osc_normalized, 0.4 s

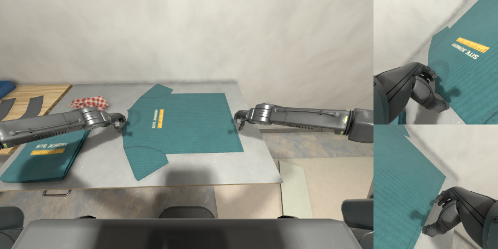R 540 -273 891, 0 0 -100, 100 2 0, 60, tips 13 3 105, 18 76 106, 3 76 105, -10 76 102, -24 78 91. L 523 340 891, 0 0 -100, -100 -2 0, 60, tips 13 -3 105, 18 -76 106, 3 -76 105, -10 -76 102, -23 -78 91. Base. Head 0 52. Camera 129 0 1413, 61 0 -79, 0 -100 0

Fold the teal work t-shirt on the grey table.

[-0.003, 0.000, -0.213, -0.002, 0.006, 0.013, -0.48, 0.000, 0.000, 0.000, 0.000, 0.000, 0.000, 0.000, 0.000, 0.000, 0.000, 0.000, 0.000, 0.000, 0.000, 0.000, 0.004, -0.003, -0.207, 0.000, 0.000, 0.000, -0.48, 0.000, 0.000, 0.000, 0.000, 0.000, 0.000, 0.000, 0.000, 0.000, 0.000, 0.000, 0.000, 0.000, 0.000, 0.000, 0.000, 0.000, 0.000, 0.000, 0.000]
